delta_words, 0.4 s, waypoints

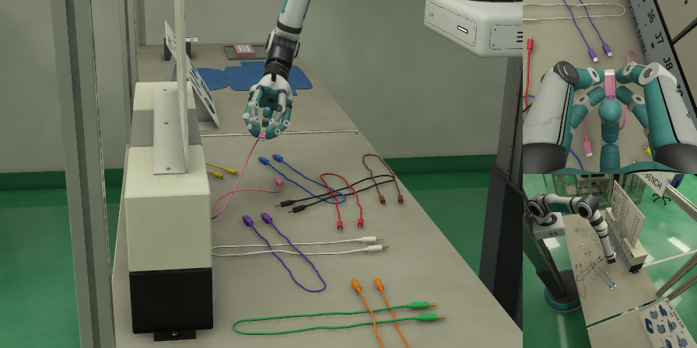R 7 551 1757, -19 66 -73, -60 51 61, 24, tips 0 -24 146, 23 -8 147, 10 11 146, 13 -17 94, -12 -5 145. Base. Camera 716, 0 35 94, 100 0 0

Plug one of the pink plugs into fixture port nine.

R left 36 down 19 near 2 tipnear 3 cw 28 tipright 4 close 15t500500500i500500500m490492494r500500500l511507492 B500500500
